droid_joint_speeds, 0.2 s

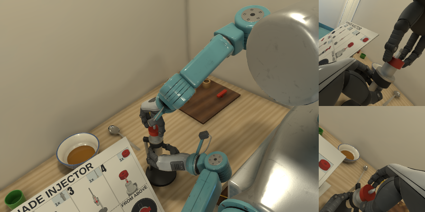R joints 101 15 -105 105 56 -82 104, 481 -17 232, 0 1 -100, 99 -13 0, 45, tips 15 16 124, 24 77 125, 6 77 125. L joints 29 1 -74 89 129 96 -16, 475 -12 143, 89 -31 -33, -33 -94 -1, 25, tips 15 -25 125, 24 -65 126, 6 -65 125. Torso joints 402. Base. Camera -16 375 857, 58 -49 -65, -71 -70 -10

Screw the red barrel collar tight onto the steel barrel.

[0.07, 0.62, -0.13, 0.14, 0.13, 1.60, -2.16, 0.53, 0.000, 0.000, 0.000, 0.000, 0.000, 0.000, 0.000, 0.000, 0.000, 0.00, 0.00, 0.00, -0.01, 0.00, -0.01, 0.01, 0.90, 0.000, 0.000, 0.000, 0.000, 0.000, 0.000, 0.000, 0.000, 0.000, 0.003, 0.000, 0.000, 0.00]
